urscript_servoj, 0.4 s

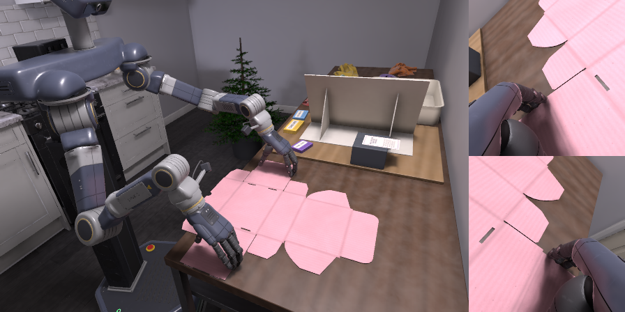R joints 58 32 -44 101 18 -94 13, 478 -366 22, -12 4 -99, 93 -34 -13, 96, tips 15 -12 123, 21 106 124, 4 108 125, -13 107 122, -28 104 102. L joints 11 64 -65 64 43 -72 26, 616 17 22, -12 4 -99, -93 33 12, 96, tips 15 12 123, 21 -106 124, 4 -108 125, -13 -107 122, -28 -104 102. Torso joints 565. Base. Camera 640 -878 587, -16 86 -49, 99 14 -8
servoj([1.0098, 0.5646, -0.7629, 1.7687, 0.3209, -1.6434, 0.2330]) # right
rq_move(0) # right
set_thumb([0.015, -0.012, 0.123]) # right
set_index([0.021, 0.106, 0.124]) # right
set_middle([0.004, 0.108, 0.125]) # right
set_ring([-0.013, 0.107, 0.122]) # right
set_little([-0.028, 0.104, 0.102]) # right
servoj([0.1946, 1.1161, -1.1340, 1.1214, 0.7436, -1.2479, 0.4545]) # left
rq_move(0) # left
set_thumb([0.015, 0.012, 0.123]) # left
set_index([0.021, -0.106, 0.124]) # left
set_middle([0.004, -0.108, 0.125]) # left
set_ring([-0.013, -0.107, 0.122]) # left
set_little([-0.028, -0.104, 0.102]) # left
set_torso([0.565])
set_base([0.000, 0.000, 0.0000])

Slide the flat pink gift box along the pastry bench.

servoj([1.1171, 0.4299, -0.8155, 1.9512, 0.2746, -1.7228, 0.1927]) # right
set_middle([0.005, 0.103, 0.126]) # right
servoj([0.3238, 1.0379, -1.1783, 1.3641, 0.7055, -1.3513, 0.5188]) # left
set_middle([0.005, -0.104, 0.126]) # left
set_base([0.000, 0.000, 0.0002])
